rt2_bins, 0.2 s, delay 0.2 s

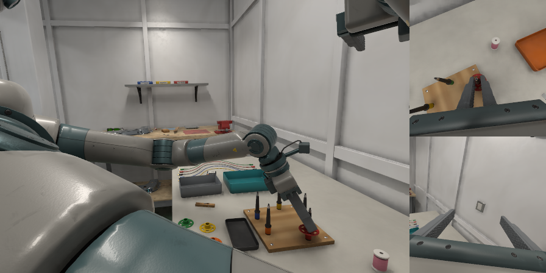R 595 -418 489, 99 8 -7, 8 -99 10, 128. L 652 -258 58, 32 -39 -87, -78 -62 0, 17. Camera 105 -461 394, 66 73 -18, 74 -67 -3

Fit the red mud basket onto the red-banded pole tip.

0 128 128 128 128 128 128 0 128 128 128 128 128 128 164
